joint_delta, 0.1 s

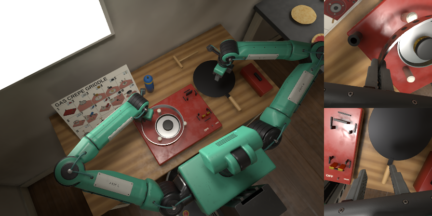R joints 135 60 -111 124 -62 94 -144, 428 -279 252, 0 -1 -100, 42 -91 1, 42. L joints 125 41 -114 122 -67 78 24, 458 159 173, -1 1 -100, -75 -66 0, 3. Torso joints 599. Base. Camera 74 235 1280, 33 -16 -93, -52 -85 -4

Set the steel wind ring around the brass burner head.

R500499500500501500501500 L479461494492490468560497 B500500500
